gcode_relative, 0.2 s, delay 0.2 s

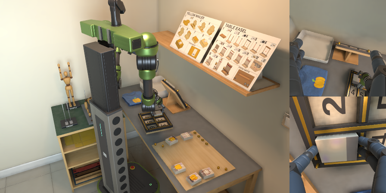R 425 66 51, 0 3 -100, -91 41 1, 76, tips 0 -47 146, 12 46 146, -12 46 147. L 474 324 516, 82 -18 -55, -14 -98 11, 126, tips 0 75 145, 12 -74 147, -12 -74 147. Base. Camera -790 -1274 1268, 54 67 -50, 77 -64 -3

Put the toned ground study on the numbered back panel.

T1 G91 G1 X0.0 Y0.0 Z0.0 A0.0 B0.0 C0.0 S84.4
T1 M100 (thumb) 0.0 -1.3 0.0
T1 M100 (index) 0.0 1.9 0.0
T1 M100 (middle) 0.0 1.4 0.2
